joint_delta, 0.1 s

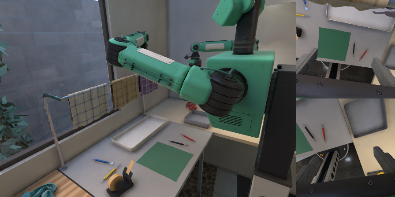R joints -2 103 8 115 112 -91 35, 421 -474 440, -8 10 -99, -16 -98 -9, 110. L joints 109 9 -90 76 108 -97 69, 602 -45 528, 0 0 -100, 0 -100 0, 110. Torso joints 793. Base. Camera -40 773 730, 56 -75 -34, -81 -58 -5

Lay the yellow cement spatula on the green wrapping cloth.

R531433425511426488520500 L504499502495503495498500 T494 B500500500
